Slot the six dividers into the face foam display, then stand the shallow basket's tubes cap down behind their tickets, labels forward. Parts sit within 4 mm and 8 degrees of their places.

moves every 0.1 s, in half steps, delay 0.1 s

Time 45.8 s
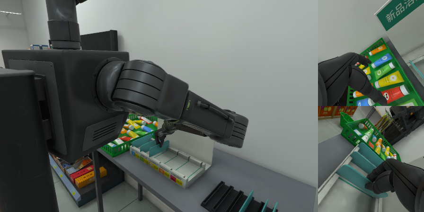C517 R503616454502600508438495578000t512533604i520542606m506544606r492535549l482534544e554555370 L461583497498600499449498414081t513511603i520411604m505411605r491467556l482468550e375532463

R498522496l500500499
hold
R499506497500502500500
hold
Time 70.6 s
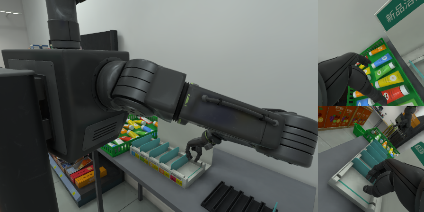C517 R544610413498600506427494568015t513526605i520553606m505553605r491534553l482533548e567540326 L462583496498600499449498414081t513511603i520411604m505411605r491467556l482468550e375532463

R592502399l500500501
R592500399497502498500
R592500399497502498500
R592500399l501500501
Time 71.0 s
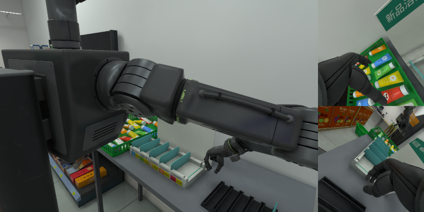C517 R559611398498600504427496568015t513525605i520553606m505553605r491534555l482533549e566535317 L462583496498600499449498414081t513511603i520411604m505411605r491467556l482468550e376532463

R592500399497500498500
R592502399497500498500
R592502399495500497500
R591500397
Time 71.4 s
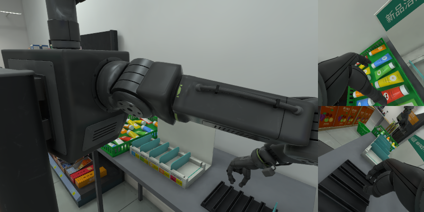C517 R575611380499600503427497569015t513525605i520553606m505553605r491534555l482533550e564530309 L462583496498600499449498414081t513511603i520411604m505411605r491467556l482468550e376532463

R585502403496500499500
R567510425
R541520451
R520520475497500498500
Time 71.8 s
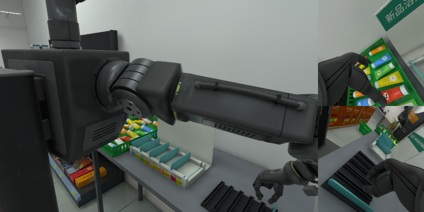C517 R590612364499600501427499569015t513525605i520553606m505553605r491534555l482533550e564528308 L462583496498600499449498414081t513511603i520411604m505411605r491467556l482468550e376532463

hold
hold
hold
hold
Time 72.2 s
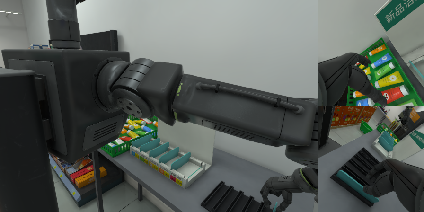C517 R593614361500600500427500569015t513525605i520553606m505553605r491534555l482533550e564530309 L462583496497600499449498414081t513511603i520411604m505411605r491467556l482468550e376532463

hold
R497498501
R496498502
hold
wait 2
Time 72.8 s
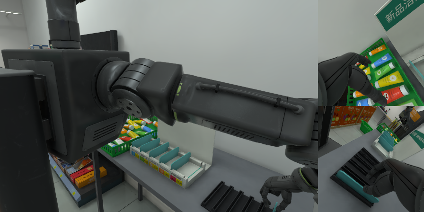C517 R593614361500600500427500569015t513525605i520553606m505553605r491534555l482533550e564530309 L462583496497600499449498414081t513511603i520411604m505411605r491467556l482468550e376532463

R497510498
R497522498
R498534499
R498540499
R497538501
